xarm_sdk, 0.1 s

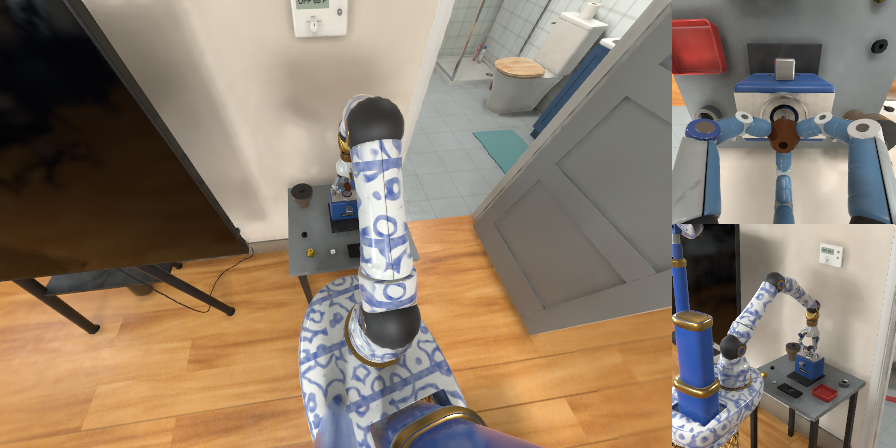R 565 -122 828, 0 0 -100, 67 74 0, 30, tips 0 -24 132, 20 12 132, -19 11 131. Base. Camera 7 127 1477, 53 -19 -83, -34 -94 0
arm.set_servo_cartesian([565.0, -122.4, 827.6, -179.9, 0.1, 137.8])
arm.set_gripper_position(180)
arm.move_thumb(0.0, -23.8, 131.8)
arm.move_index(20.1, 11.8, 131.8)
arm.move_middle(-19.2, 10.5, 131.3)
base.move(0.0, 0.0, 0.0)

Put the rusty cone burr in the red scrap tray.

arm.set_servo_cartesian([563.6, -123.5, 844.8, -179.9, 0.1, 137.8])
arm.set_gripper_position(90)
arm.move_thumb(0.0, -9.2, 123.1)
arm.move_index(-0.4, -0.1, 116.6)
arm.move_middle(0.6, -0.1, 116.5)
base.move(-0.1, 0.0, 0.0)
